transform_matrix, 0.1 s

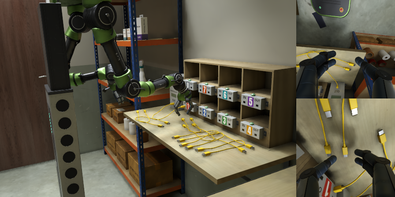R 607 -77 915, -1 16 -99, -96 26 5, 43, tips 0 -31 145, 12 30 147, -12 30 146. L 284 218 977, 27 0 -96, 0 100 0, 46, tips 0 32 145, 12 -32 146, -12 -31 146. Base. Camera -248 -1444 1402, 40 89 -23, 91 -42 -5
right matrix: -0.266 -0.964 -0.007 0.607 -0.952 0.262 0.156 -0.077 -0.149 0.048 -0.988 0.915; gripper: 0.043; thumb: 0.000 -0.031 0.145; index: 0.012 0.030 0.147; middle: -0.012 0.030 0.146
left matrix: -0.962 -0.004 0.271 0.284 -0.004 1.000 0.001 0.218 -0.271 0.000 -0.962 0.977; gripper: 0.046; thumb: 0.000 0.032 0.145; index: 0.012 -0.032 0.146; middle: -0.012 -0.031 0.146
base: 0.000 0.000 0.000

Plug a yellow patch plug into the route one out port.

right matrix: -0.271 -0.963 0.002 0.606 -0.951 0.268 0.153 -0.077 -0.148 0.040 -0.988 0.897; gripper: 0.035; thumb: 0.000 -0.028 0.145; index: 0.012 0.025 0.146; middle: -0.012 0.025 0.146
left matrix: -0.962 -0.004 0.271 0.284 -0.004 1.000 0.000 0.218 -0.271 -0.001 -0.962 0.977; gripper: 0.047; thumb: 0.000 0.033 0.145
